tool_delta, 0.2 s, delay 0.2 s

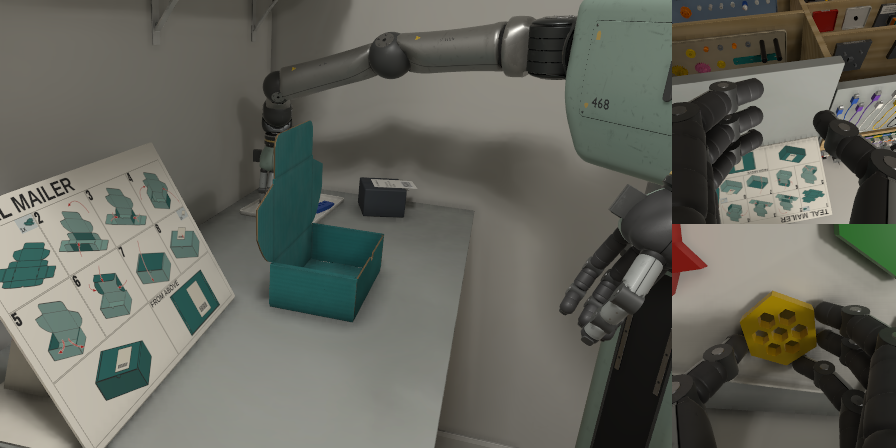R -133 454 1449, -1 100 0, -9 0 -100, 54, tips 0 -38 145, 23 31 146, 0 34 146, -23 13 146. L 282 271 527, -45 89 -1, -35 -19 -92, 39, tips 0 33 145, 23 -24 147, 0 -24 147, -23 -24 146. Base. Camera 1325, 2 33 94, 100 -7 0

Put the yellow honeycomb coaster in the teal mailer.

R501499502500501500481t500512498i500492499m500493499r500496498 L500500500500500500501t500501500i500500500m500500500r500500500
